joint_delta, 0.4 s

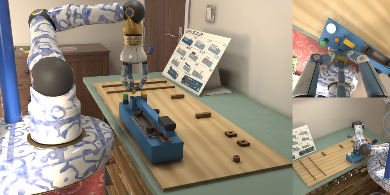R joints -96 73 -112 129 63 95 52, 332 148 151, 0 0 -100, 1 -100 0, 13, tips 0 -16 146, 10 5 146, -15 8 145. Torso joints 524. Base. Camera 17 -850 470, 32 89 -32, 94 -34 2

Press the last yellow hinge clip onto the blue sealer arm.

R501501507502504498500487t500503499i493498496m506499497 B500500500
